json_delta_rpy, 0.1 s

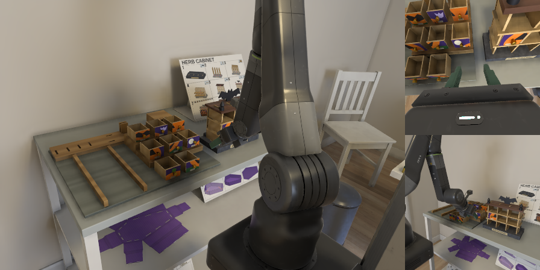R 444 -156 89, 71 0 -71, -1 -100 0, 52. Base. Camera -162 448 547, 68 -58 -45, -62 -78 7

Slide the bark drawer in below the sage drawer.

{"arm": {"position": {"x": -6.6, "y": 20.5, "z": -4.8}, "rotation": {"roll": -0.1, "pitch": -0.1, "yaw": 0.0}}}
